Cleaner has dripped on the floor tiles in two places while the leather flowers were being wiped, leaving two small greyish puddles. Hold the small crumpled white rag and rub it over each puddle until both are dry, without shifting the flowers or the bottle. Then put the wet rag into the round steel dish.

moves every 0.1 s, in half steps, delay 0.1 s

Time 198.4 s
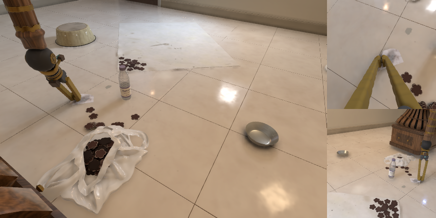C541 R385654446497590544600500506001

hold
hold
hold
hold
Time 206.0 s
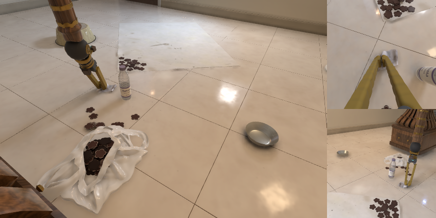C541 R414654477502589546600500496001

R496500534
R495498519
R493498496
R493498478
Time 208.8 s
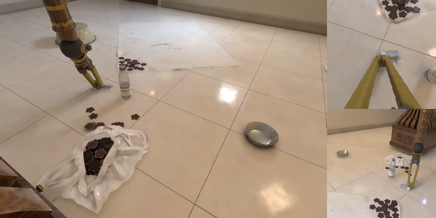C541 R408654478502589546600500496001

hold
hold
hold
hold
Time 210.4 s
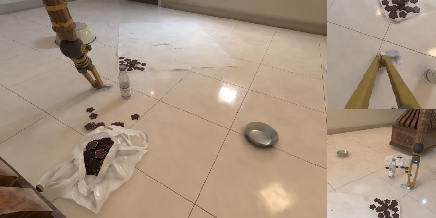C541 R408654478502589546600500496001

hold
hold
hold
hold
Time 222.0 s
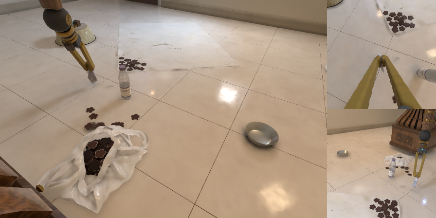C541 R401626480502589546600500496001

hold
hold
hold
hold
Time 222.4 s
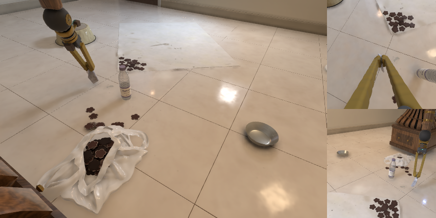C541 R401626480502589546600500496001

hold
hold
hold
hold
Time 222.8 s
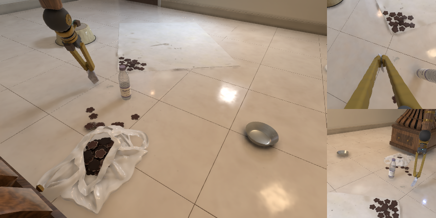C541 R401626480502589546600500496001

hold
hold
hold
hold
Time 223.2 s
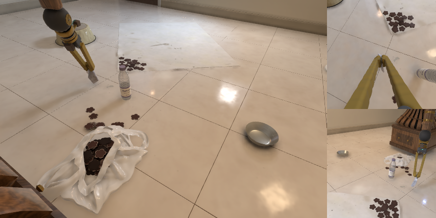C541 R401626480502589546600500496001

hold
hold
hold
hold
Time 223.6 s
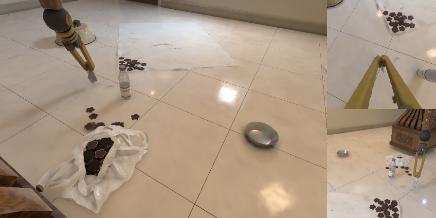C541 R401626480502589546600500496001

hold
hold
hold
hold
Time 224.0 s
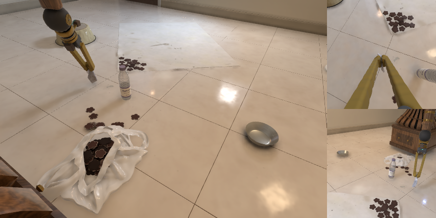C541 R401626480502589546600500496001

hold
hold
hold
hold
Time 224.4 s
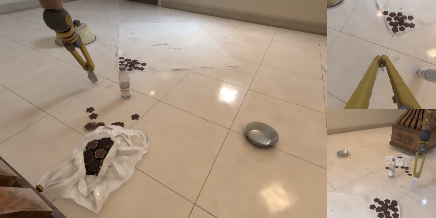C541 R401626480502589546600500496001

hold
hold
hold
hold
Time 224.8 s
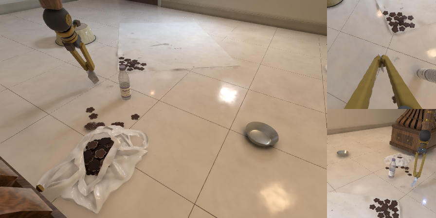C541 R401626480502589546600500496001

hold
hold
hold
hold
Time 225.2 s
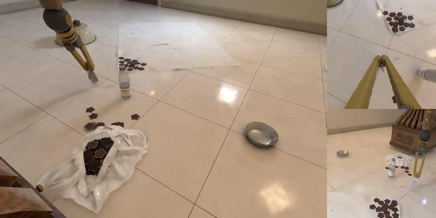C541 R401626480502589546600500496001

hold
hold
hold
R522502501500504500500
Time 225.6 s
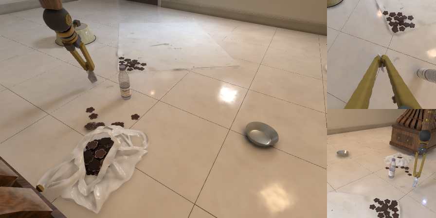C541 R401627480502589546600500495001

R547504501500510500500
R576506502500516500500
R596506505500520500500
R610508505498522500500
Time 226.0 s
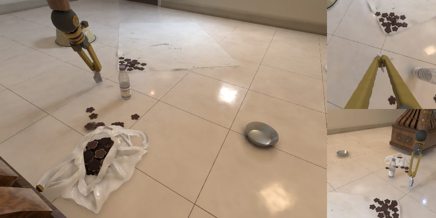C541 R419628481508589545599500483001

R606512504498522500500
R590524502500520500500
R565536502500514498500
R518554501500508498500
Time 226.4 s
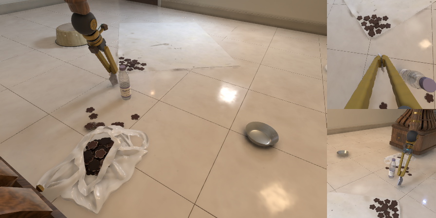C541 R435633481512590543596500472001

R477566502
R451572500
R444566502
R446554501
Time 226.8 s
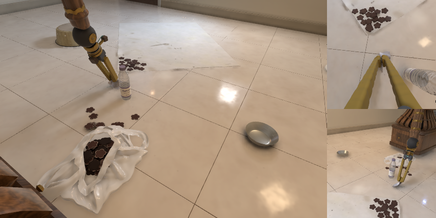C541 R425649482513590542595500470001

R458544496
R470526488
R484512483
R491502487
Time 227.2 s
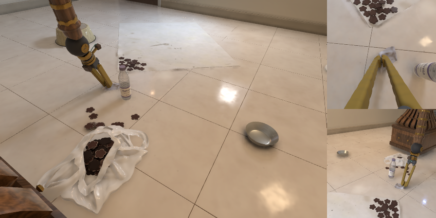C541 R420654479514589543595500470001

R491500494
R494498509
R495498519
R493500527
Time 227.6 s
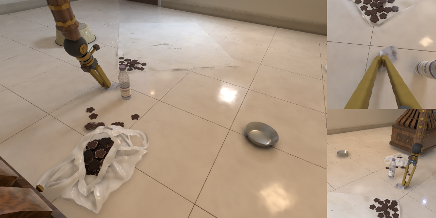C541 R419654482513589543596500470001

R493500529
R495500521
R493498511
R493500494
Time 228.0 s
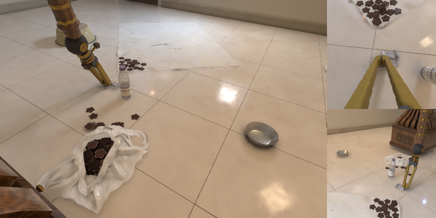C541 R417654485513589543595500470001

R494500484
R494500474
R493498471
R494498476
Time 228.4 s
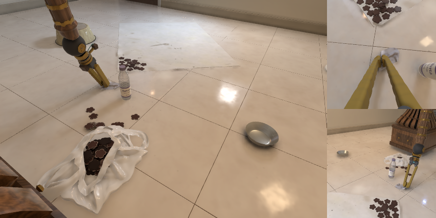C541 R416654481513589543596500470001

R493500486
R494500500
R495498513
R496498517
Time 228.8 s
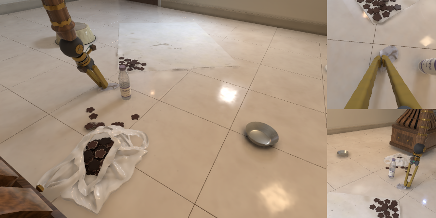C541 R414654480513589543596500470001

R498500516
R500500508
hold
hold
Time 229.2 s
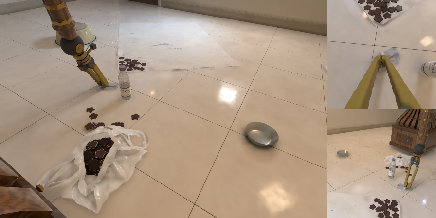C541 R414654482513589543596500470001

hold
R498500491
R499500481
R497498472
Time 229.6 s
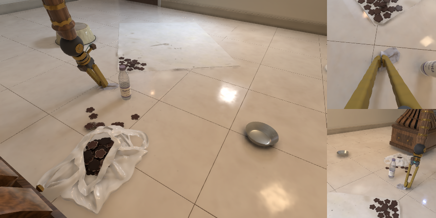C541 R414654480513589543596500470001

R496498468
R497500472
R497500481
R496498493
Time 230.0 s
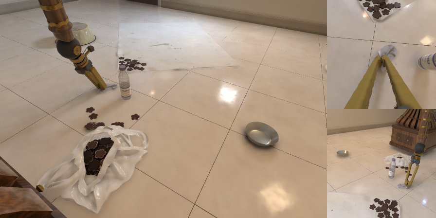C541 R413654474513589543596500470001

R495498505
R496500517
R496500524
R497498522
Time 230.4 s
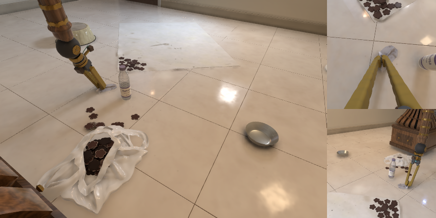C541 R412654478513589543596500470001

R496498517
R497500505
R496500493
R496500483
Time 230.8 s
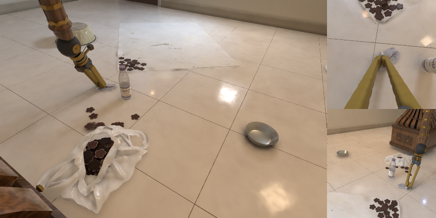C541 R412654479513589543595500470001

R496498476
R495498478
R494500484
R496500493
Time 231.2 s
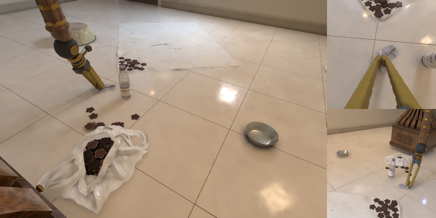C541 R410654474513589543596500470001

R497500505
R498498518
R496500524
R496498524
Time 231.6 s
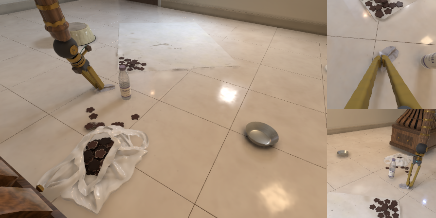C541 R410654477513589543596500470001

R498498518
R497500503
R496500493
R493490488
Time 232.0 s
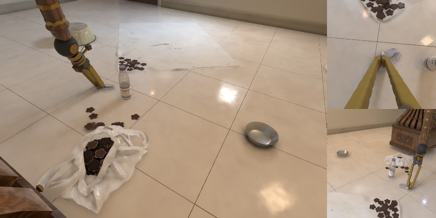C541 R409654478513589543596500470001

R491480485
R488464491
R486446497
R490420500
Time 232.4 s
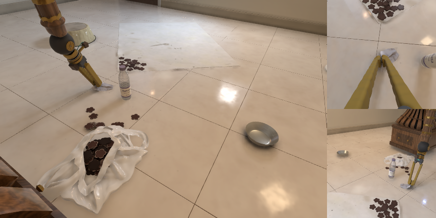C541 R406645477513589544596500470001

R494402500
R498412500
R498436500
R500466500
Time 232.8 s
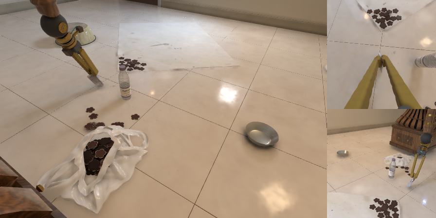C541 R405629477513589544596500471001

hold
hold
hold
hold
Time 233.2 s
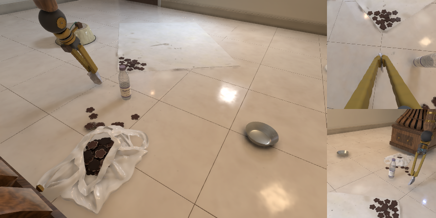C541 R406628477513589543595500470001

hold
hold
hold
hold
